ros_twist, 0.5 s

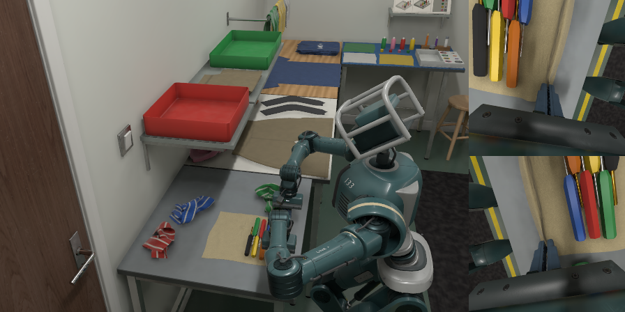R 330 -80 15, 0 18 -98, 100 2 0, 5. L 325 124 15, 0 -18 -98, -100 -1 0, 2. Base. Camera 179 1236 1095, 22 -83 -51, -97 -24 -3

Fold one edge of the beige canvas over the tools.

right_twist: {linear: {x: 0.014, y: -0.002, z: 0.040}, angular: {x: 0.00, y: 0.02, z: -0.01}}
right_gripper: {position: 0.000}
left_twist: {linear: {x: 0.013, y: -0.001, z: 0.041}, angular: {x: 0.01, y: 0.02, z: 0.01}}
left_gripper: {position: 0.005}
cmd_vel: {linear: {x: 0.000, y: 0.000}, angular: {z: 0.000}}
